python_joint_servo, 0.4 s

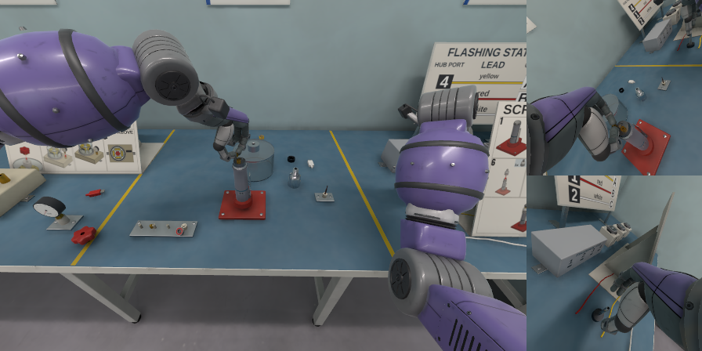R joints 80 10 12 88 -38 -112 44, 575 -414 86, 0 0 -100, 17 -99 0, 54, tips 15 13 124, 24 81 125, 6 81 125, -10 40 66. L joints 128 40 -84 104 74 -67 37, 576 62 159, 0 0 -100, -86 50 0, 0, tips 17 -35 106, 19 -53 108, 6 -43 69, -10 -41 61. Torso joints 307. Base. Head 0 40. Camera 203 0 418, 77 0 -64, 0 -100 0
right.servo_j([1.395, 0.169, 0.203, 1.538, -0.657, -1.953, 0.763])
right.gripper.move(0.054)
right.move_thumb(0.015, 0.013, 0.124)
right.move_index(0.024, 0.081, 0.125)
right.move_middle(0.006, 0.081, 0.125)
right.move_ring(-0.010, 0.040, 0.066)
left.servo_j([2.240, 0.700, -1.470, 1.812, 1.284, -1.169, 0.645])
left.gripper.move(0.000)
left.move_thumb(0.017, -0.035, 0.106)
left.move_index(0.019, -0.053, 0.108)
left.move_middle(0.006, -0.043, 0.069)
left.move_ring(-0.010, -0.041, 0.061)
torso.move(0.307)
base.move(0.000, 0.000, 0.000)
head.move(0.002, 0.699)

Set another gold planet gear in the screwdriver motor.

right.move_thumb(0.015, 0.012, 0.124)
right.move_middle(0.006, 0.082, 0.125)
left.servo_j([2.224, 0.702, -1.475, 1.817, 1.267, -1.158, 0.652])
left.move_thumb(0.018, -0.036, 0.106)
left.move_index(0.019, -0.051, 0.107)
head.move(0.000, 0.699)
